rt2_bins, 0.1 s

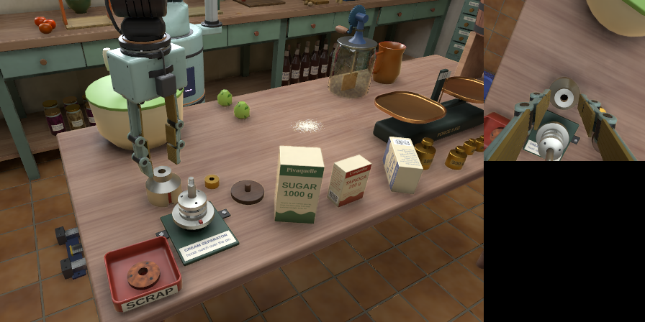R 769 -274 105, -1 0 -100, -31 95 0, 59. Camera 1420 -435 555, -72 40 -57, 48 88 2

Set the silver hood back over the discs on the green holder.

0 128 128 123 128 128 128 170
